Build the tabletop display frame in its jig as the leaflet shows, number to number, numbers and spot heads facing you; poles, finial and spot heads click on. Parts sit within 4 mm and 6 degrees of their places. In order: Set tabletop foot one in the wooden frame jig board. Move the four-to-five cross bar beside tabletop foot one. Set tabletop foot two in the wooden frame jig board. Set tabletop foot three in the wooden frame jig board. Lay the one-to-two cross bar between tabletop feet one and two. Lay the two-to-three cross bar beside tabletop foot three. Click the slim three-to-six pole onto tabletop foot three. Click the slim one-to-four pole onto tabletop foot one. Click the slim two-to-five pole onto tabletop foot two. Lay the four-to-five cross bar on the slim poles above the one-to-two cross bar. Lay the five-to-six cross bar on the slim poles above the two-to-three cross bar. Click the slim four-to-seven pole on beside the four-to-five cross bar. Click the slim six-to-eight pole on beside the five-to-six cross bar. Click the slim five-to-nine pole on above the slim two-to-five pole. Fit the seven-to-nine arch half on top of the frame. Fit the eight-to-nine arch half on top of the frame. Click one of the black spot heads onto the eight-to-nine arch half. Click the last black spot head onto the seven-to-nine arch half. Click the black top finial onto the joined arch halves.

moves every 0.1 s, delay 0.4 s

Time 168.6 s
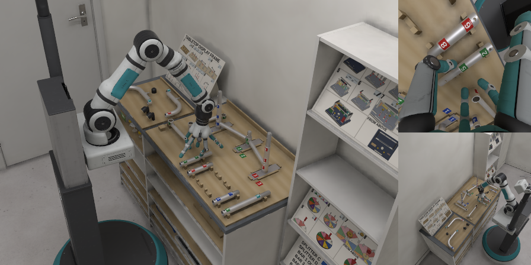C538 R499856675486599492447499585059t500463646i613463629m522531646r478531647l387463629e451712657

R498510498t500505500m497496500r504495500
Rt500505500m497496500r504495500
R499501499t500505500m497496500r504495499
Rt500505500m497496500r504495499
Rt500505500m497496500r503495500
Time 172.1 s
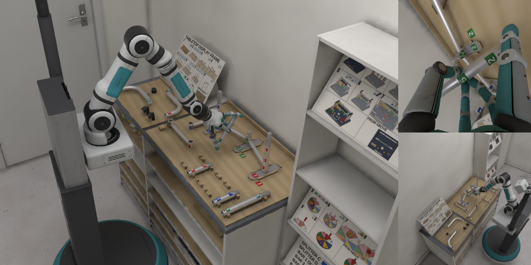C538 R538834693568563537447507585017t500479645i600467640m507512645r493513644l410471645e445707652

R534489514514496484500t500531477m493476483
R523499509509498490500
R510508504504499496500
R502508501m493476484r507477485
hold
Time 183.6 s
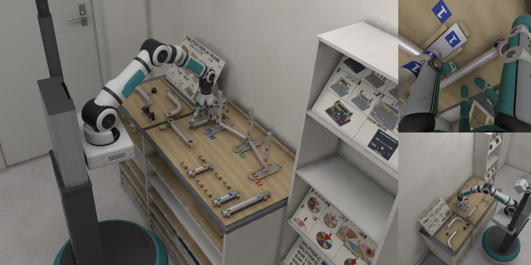C538 R510864752501600499447501585043t500470647i611464631m517523647r482524646l388464629e454740693

Rt500505500m497495499r503496500
Rt500505500m496495499r503496500
Rt500505500m497495500r503496500
Rt500505500m497496500r503496500
Rt500500499m500500499r503496500
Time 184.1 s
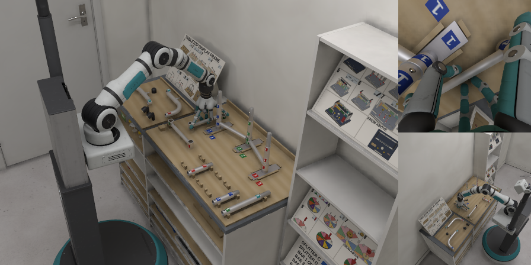C538 R510867752501600500448501585028t500478647i612464630m512517647r486519647l388464629e454741694

Rt500499499m500500499r503496500
R499499499r503496500
Rt500508497m496494497r503496497
Rt500521488i498501502m490485490r509487490l504501504
Rt500531479i495502505m484478482r514480482l506502505
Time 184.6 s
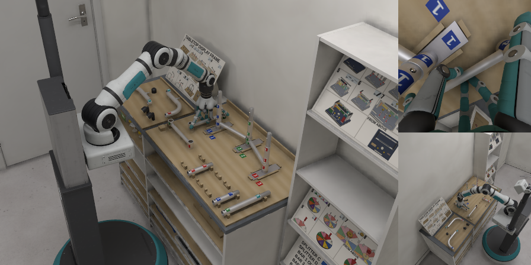C538 R510867752501600500448501585019t500482647i612464630m509514648r489514647l388464629e454741694

Rt500532476i492503507m484476480r514477481
Ri492502506m486476481l506502505
R500498499i493502505r512478482l506502505
R500493499i494502505l506502504
R500486498i494502504m488476481l506502504
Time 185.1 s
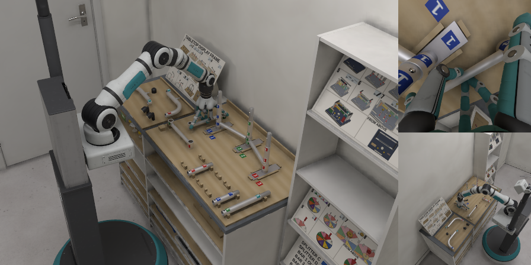C538 R510867752501600500448501585013t500483646i611464631m507512645r493512645l390464632e454741694

R499475498501502500500i494502504l506502504
R499463499502504499500i496501502m488475481l507502504
R500449499502507498500i496501502r511477483l507502504
R500439499503511498500
R499435498503514499500i496501502l505502503
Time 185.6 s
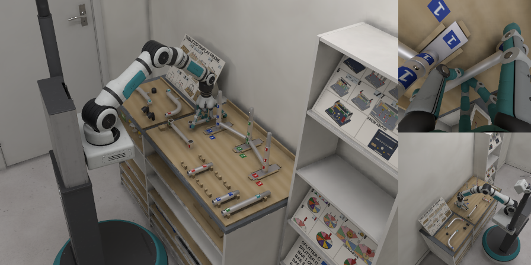C538 R510864752501600500448501585012t500484646i599468640m506512645r493512645l400468639e453738692

R500435498503515499500i496501502m489475481r510477483l505502502
R500435498503516499500
R500435498504517499500i497501501
R500435498504518499500
R502436497504519499500i498501501m490474481
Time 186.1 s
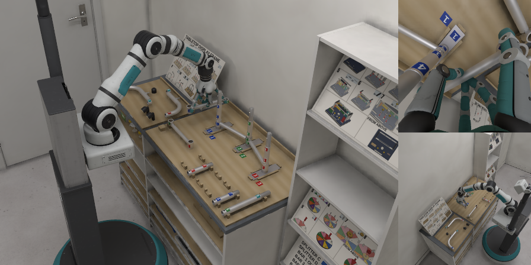C538 R510838752504600504462498592012t500484646i594469643m506512645r493511645l407470643e446724685

R510439491504521499500
R520446482504523499500
R533462471503525501500m490474480r509476483
R542479464502527503500
R548493460500527504500
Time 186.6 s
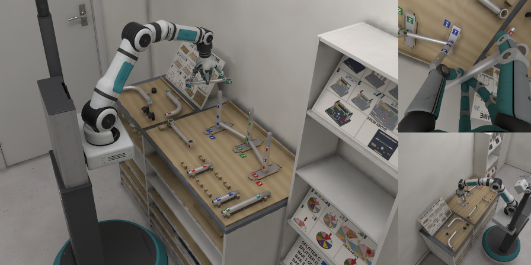C538 R511800751509599510498491600012t500484646i590471645m506511645r493511645l412471645e436710674

R548501459499527504500
R543515463498524505500
R535528469498521506500t500531476m491473480r508477483
R521537482497515506500
R507537494496509506500
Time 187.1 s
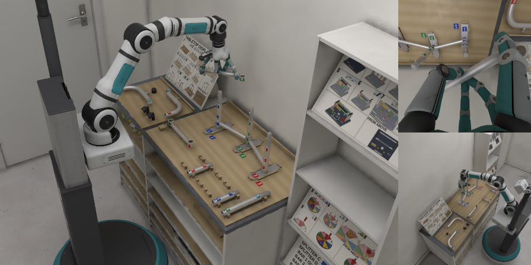C538 R529786737510599509540488591012t500484646i589471645m506511645r493511645l411471645e443711670

R499529499t500531477r507477484
R498519499499501501500
R498508498
hold
hold
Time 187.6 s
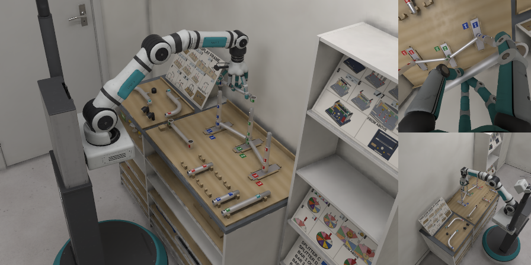C538 R545803725499600501569500572012t500484646i589471645m506511645r493511645l411471645e458725672

R500499499m492473480r506477484
R500501500500499500500
R499503500
R499504500500499500500
R499504499t500531476r505477485
R500504499
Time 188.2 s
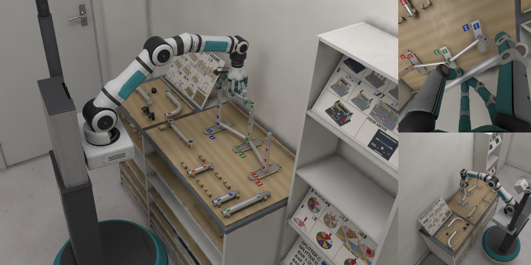C538 R544807725499600500570500572012t500484646i589471645m506511645r493511645l411471645e459726672

R500504499m493473480
R499503498
R499502498
hold
Rm494473481r504477486
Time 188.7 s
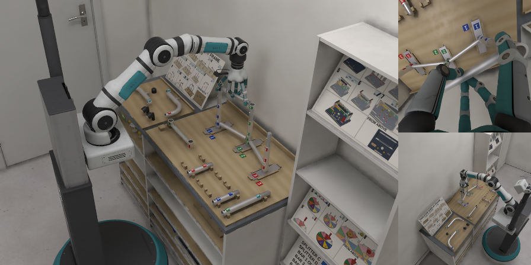C538 R544810725499600500569501573012t500484646i589471645m506511645r493511645l411471645e459727673

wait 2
R499504499
R499509499
R500512499
R500512499
R500514499m495472481r503477486
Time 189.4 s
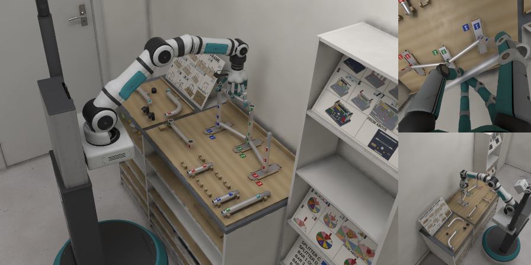C538 R544811725499600500569501573012t500484646i589471645m506511645r493511645l411471645e460727673

R500516499
R500517499
R499516499
R499513499
R500510499
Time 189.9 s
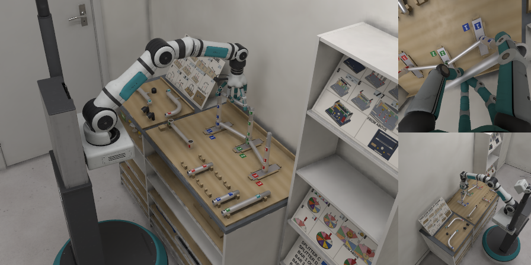C538 R544817725499600500569501573012t500483646i589471645m506511645r493511645l411471645e461729674

R500507499m496472482r502477487
R500505499
hold
hold
R500500499
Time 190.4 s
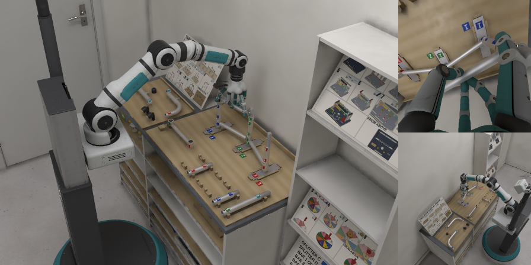C538 R544826725499600500569501573012t500483646i589471645m507511645r493511645l411471645e462732675

hold
Rt500525483m494479486r504484491
Rt500509495m498493496r500494497
R499499499t500499500m501500500r499500500
Rm501501500r499501500
R499499498
R499497498t500500499m501500500r499501500
R500494498t500498500i502500499m503502500r497502500l498499499
R499487498t500493499i509497495m507507500r494507500l491497495
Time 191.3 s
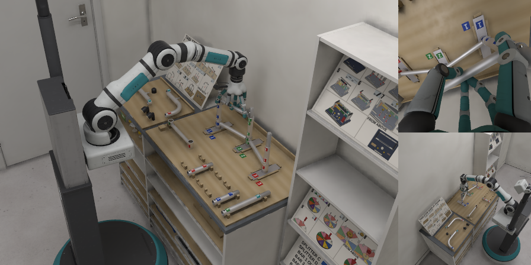C538 R544827725499600500569501573016t500481647i589471645m507512645r492512645l411471645e462732675

R497480498t500489500i515495491m509511501r492510501l484495491
R488477497t500488500i516495490m509512501r492512501
R478479495501501499500t500490501i514495490m507510501r493510501l485495490
R468487492501502498500t500495501i510497492
R462496491501503498500l493497494
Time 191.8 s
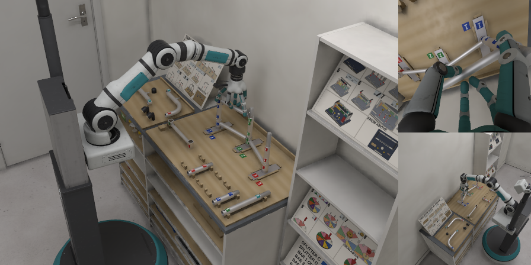C538 R544824725499600500569501573025t500477646i594470643m511516645r489516645l407470643e462731674

R457503490501504498500i504499496l497499497
R455506490502504498500i502499498m501501500l498499498
R453507490502504498500l497499497
R451510490502505497500
R449516491503506497500
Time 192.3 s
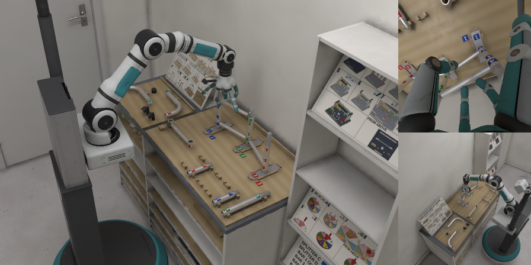C538 R529817722502600502571497570051t500465647i611464631m519527646r481527646l389464631e451717670

R448522493503506497500
R450530497503506497500
R454537500503506496500
R458542503503506497500
R462544504503505497500
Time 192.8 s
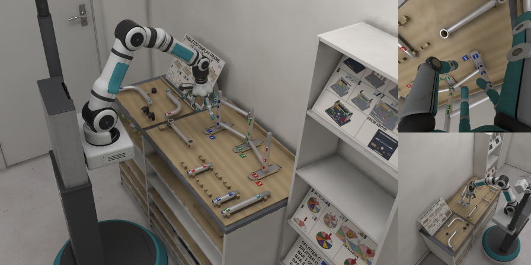C538 R503824717508599506577490563052t500465647i613463629m520528646r480527646l388464630e434704663

R470541504503503498500
R478534503502502499500
R489525502
R497516501
R500507500
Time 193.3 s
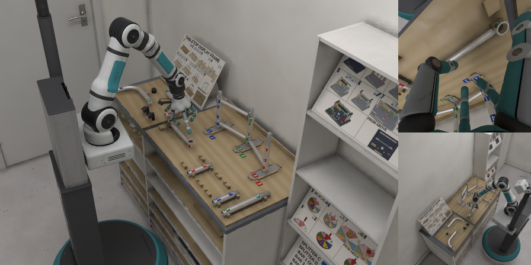C538 R480848719516598510582481553052t500465647i613463629m520528646r480527646l388464630e429704668

hold
hold
R501509499t500503499m499499500r501499500l499500499
R502518500500501500500t500506499m497496500r503496500
R503521501t500506500
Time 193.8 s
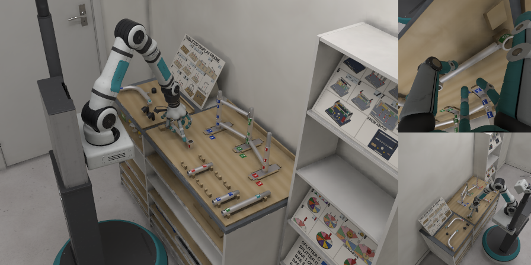C538 R477856720516598510583481552052t500465647i613463629m520528646r480527646l388464630e432707673

R503518501m497496500r503496500
R502513500t500504500m497496500r503496500
R501508499t500505500m497496500r503496500
R500504499t500505500m497496500r503496500
Rt500505500m497496500r503496500
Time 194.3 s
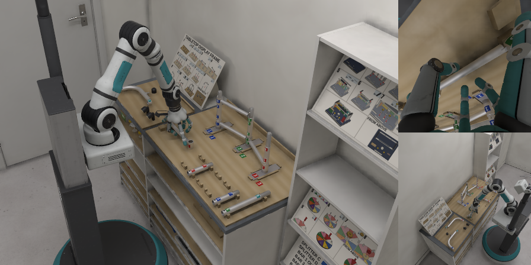C538 R478865720516598510583481552043t500471647i613463629m518524647r483524646l390464632e437713678

Rt500505500m497496500r503496500
Rt500505500m497496500r503496500
Rt500505500m497496500r503496500
Rt500505500m497496500r503496500
Rt500505500m497496500r503496500
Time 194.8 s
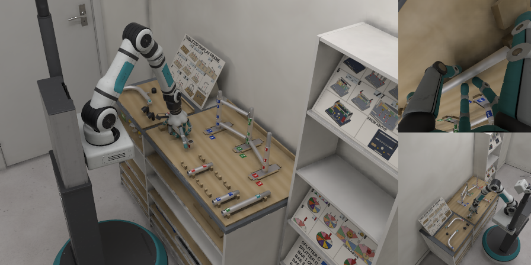C538 R479867721516598510583481552029t500478647i613463629m514519647r487518647l390464632e438714680

Rt500500499m497495500r502497500
Rt500507496m497495497r503495497
Rt500520488i496502504m490486490r510485490l501500500
Rt500531478i494502505m485479481r515478481l503501503
Rt500533475i494502505m485477480r516476480l506502505
Ri494502505m487476481r513475480l505502504
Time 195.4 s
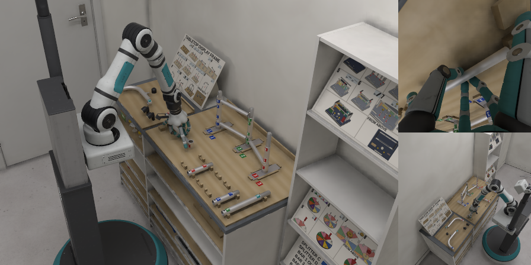C538 R479867721516598510583481552019t500483648i613463629m510515648r490515648l390464632e438714680

Ri494502505m488477482r512476481l505502504
R500498499i494502505m489476482l505502504
R500494499i494502504r512475481l505501503
R501488498i494502504l503501502
R506479495i494502504r511475481
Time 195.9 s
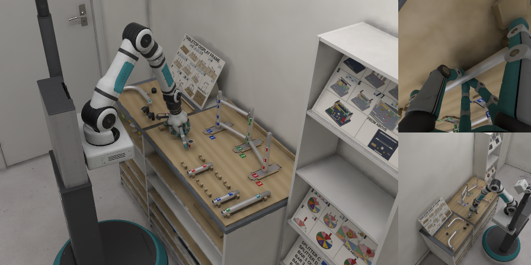C538 R479867721516598510583481552013t500485646i607465634m506513645r494513645l395466636e438714680

R514471492500501500500i493502504m490476482l503501502
R528466486500502500500
R540465480500503500500
R546467477500503500500i496501502m490475482r510474481
R548468477500503500500
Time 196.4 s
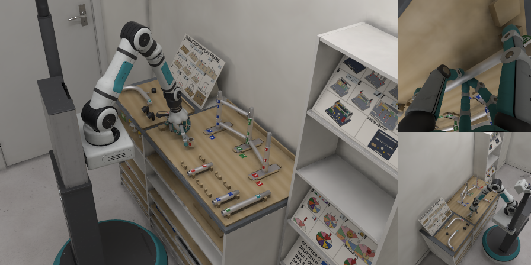C538 R480861720516598510583481552013t500485646i598468641m507513645r493513645l401468640e436710675

R548469477500504500500
R548469477500505500500i497501501m491475482r509474481
R547469476500505499500
R547469476500504499500m492475482
R548469476500504500500
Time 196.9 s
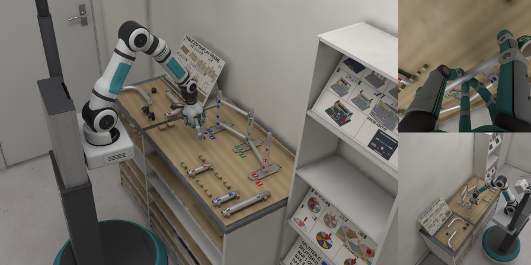C538 R503843710516598510586481547013t500485646i592470644m507513645r493513645l404469642e438706663

R548470477500505500500
R548470477500505499500t500532475m493475483r508474482
R547469476499504499500
R547469476499504499500
R547470477500504500500
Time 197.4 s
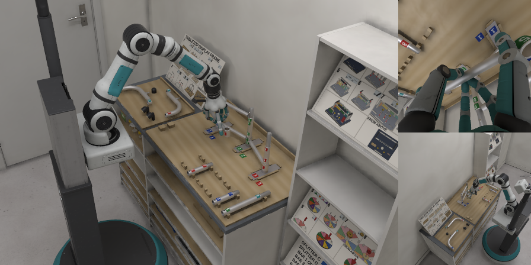C538 R527829699517598509589481540013t500485646i589471645m507513645r493513645l404469642e443707657

R547471477500504500500m494475484r507474482
R546472477500503499500
R538479480500502499500
R529488485
R517499491500501499500
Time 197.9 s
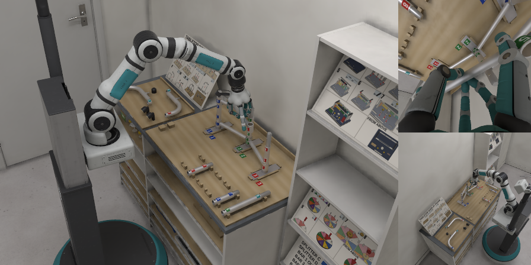C538 R553813687517598507592481533013t500485646i589471645m507513645r493513645l404469642e452712653

R507507496m495475484r506473482
R501506499
hold
Rt500532474m496474484r505473483
hold
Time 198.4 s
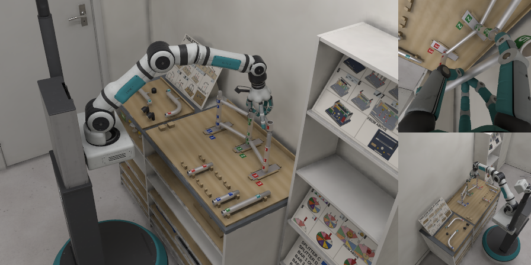C538 R572805679518598506594481530013t500485646i589471645m507512645r493512645l404469642e463721651

hold
R499499499m497475485
R499500499500500501500
R499502500499500502500
R499504501498500503500
R499505501498500503500m498475485r504473483
R499505500
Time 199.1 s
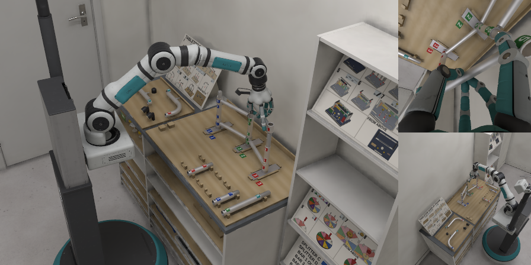C538 R572806678518598506594481530013t500485646i589471645m507512645r493512645l404469642e464722652

R499505499
R499505499t500533474r503473484
R499503499
R499501499m499475486
R499500499
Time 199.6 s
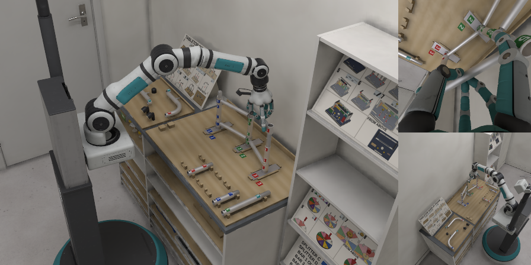C538 R572809679514599504594485530013t500485646i589471645m507512645r493512645l404469642e466725653

hold
hold
Rm500474486r502473484
hold
R499502500
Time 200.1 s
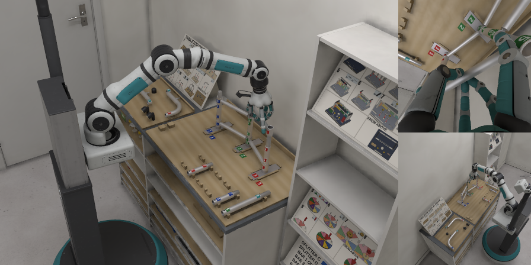C538 R572811679514599504594485530013t500485646i589471645m508512645r493512645l404469642e467725653

R499507500
R499511499
R499512499t500533473m501474486r501473484
R499514499
R499517499
R499517499
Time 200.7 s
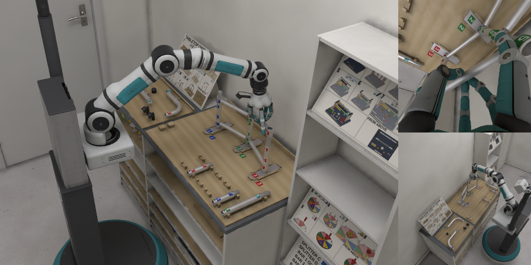C538 R572813679514599504594485530013t500485646i589471645m508512645r493512645l404469642e467726653

R499516499r500473484
R499513500
R499511500
R499508499
R499506499m502474487r499473485
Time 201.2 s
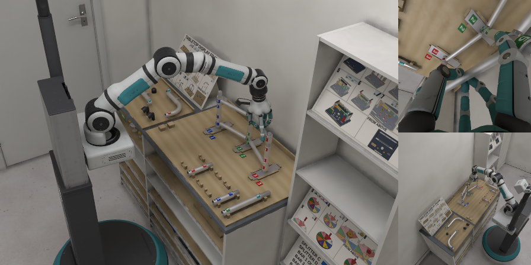C538 R572822679514599504594485530013t500485646i589471645m508512645r493512645l404469642e469728653

hold
R499500499
hold
hold
Rt500522485m500484492r501483491
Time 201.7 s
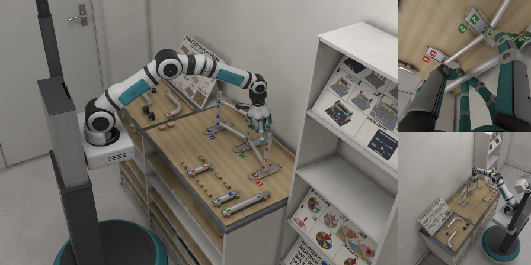C538 R572827679514599504594485530013t500484646i589471645m508512645r492512645l404469642e470730653

Rt500504498m500497499r500497499
Rt500499500m501500500r499500500
R499499499m501501500r499501500
R498498499t500500499
R498494499t500500499m501500500r499500500
R497486499t500497500m503503500r497503500
R494480496500499500500t500492500i511496494m507507500r493507500l493498495
R487480486499494501500t500489500i516495491m508509500r492509500l491497494
R479484474497488501500t500488500i516495490m509510501r491510501l491497493
R473495465496480502500t500489500i514496490m508510501r492510501l491497493
R471506462496473504500t500491500i510497492m506509501r494509501l492497494
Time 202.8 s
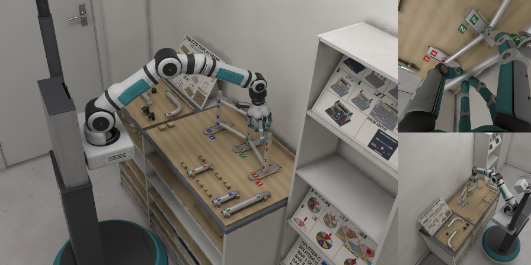C538 R571824679514599504594485530021t500480646i589471645m509515646r491515646l404469642e468727653

R474512462495470505500l493498494
R476513465495470505500m502503500r498503500
R477512468496470505500i502499498l497499497
R478512468497470505500
R480513469497470505500
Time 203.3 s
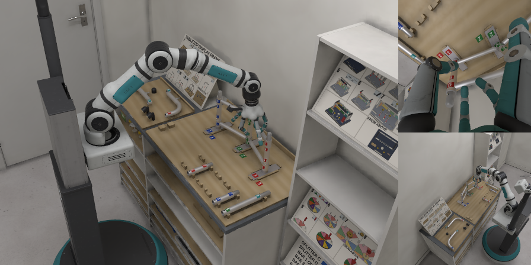C538 R561820665510599502582490556052t500465646i609465633m520527646r480527647l391465633e461719647

R481514469497471505500
R483516469498471506500
R485518469498470506500
R487521468499470506500
R488523467500470506500
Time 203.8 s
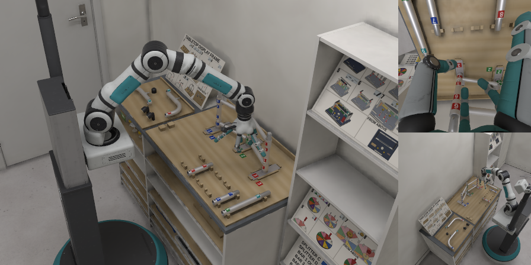C538 R549828647502600499539500592059t500462646i613463629m522530647r478530647l389464631e459716641

R490526464500470506500
R491529464500471506500
R492530468501476505500
R492528474501482504500
R494523483500490502500
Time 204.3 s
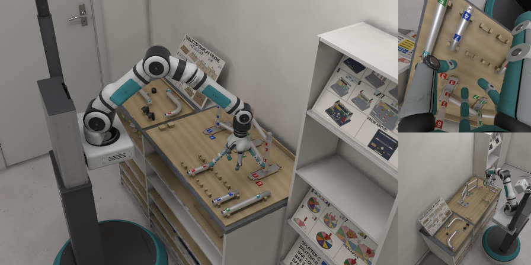C538 R542839630492600495484504599059t500462646i613463629m522530647r478530647l389464631e462719635

R496516493500496500500
R497507499
R498502500
hold
hold
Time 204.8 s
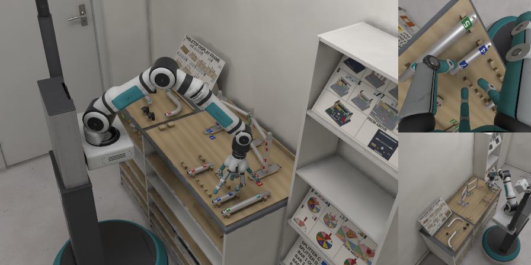C538 R538855614486599492447499585059t500462646i613463629m522530647r478530647l389464631e469727628

hold
hold
R499499501
R498499502
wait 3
R499508498499500500500t500503500m498497500r502497500
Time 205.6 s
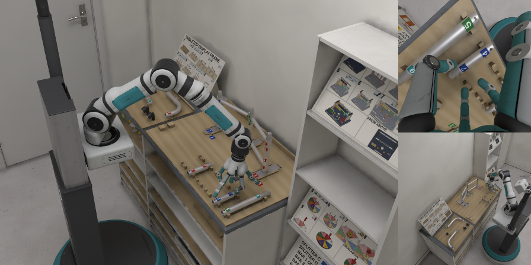C538 R538856614487599492447500585059t500462646i613463629m522530647r478530647l389464631e469727628

R498518497t500504500m497496500r503496500
R497521497
R497518498t500504500m497496500r503496500
R497513499t500504500m497496500r503496500
R497509499t500504500m497496500r503496500
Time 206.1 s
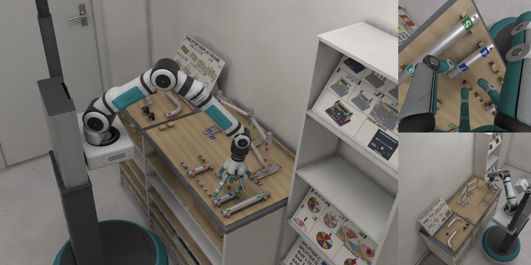C538 R537857614487599492447500585058t500463646i613463629m522530647r478530647l389464631e470728628

Rt500504500m497496500r503496500
R499500500t500504500m497496500r503496500
Rt500504500m497496500r503496500
Rt500504500m497496500r503496500
Rt500504501m497496500r503496500
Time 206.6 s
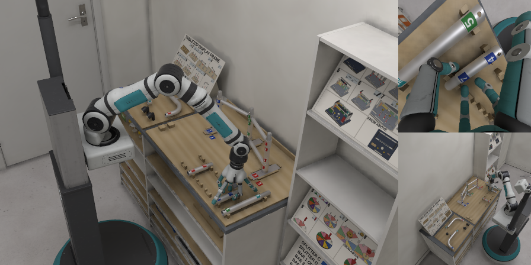C538 R536867613487599491447500585044t500469646i613463629m517524647r483524647l389464631e473732627

Rt500504501m497496500r503495500
Rt500505500m497496500r503495500
Rt500506500m497495500r503495500
Rt500501500m497495500r503495500
Rt500503499m499499499r501498499
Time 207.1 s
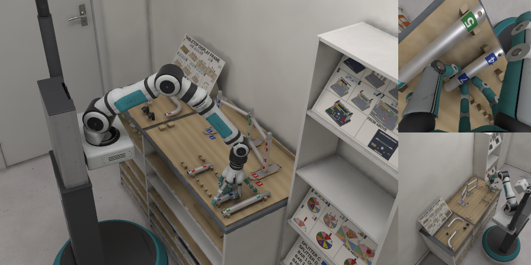C538 R536867613487599491447500585030t500476647i613463629m513518647r487518647l389464631e473733627

Rt500515492i497501502m493490493r508489493l501500500
Rt500528482i494502505m487482485r514481484l503501502
Rt500535474i494502505m483476480r518475478l506502505
Ri494502505m485477481r515475480l505502504
Ri494502505m488477483r512476482l504501503
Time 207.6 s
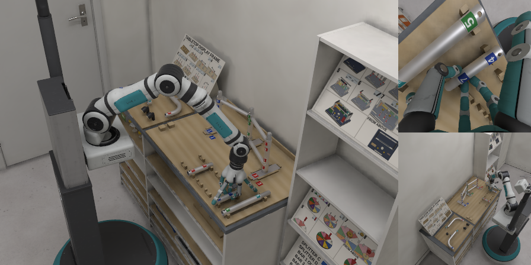C538 R536867613487599491447500585023t500477648i613463629m511515648r489515648l389464631e473733627

R499494500i494502505r511475482l502501502
R499488500i494502504
R499481500i494502504m489476483r510475482
R499476503500500499500i493502504l501500500
R498471514500499496500i493502504m490476483r510474482l501500500
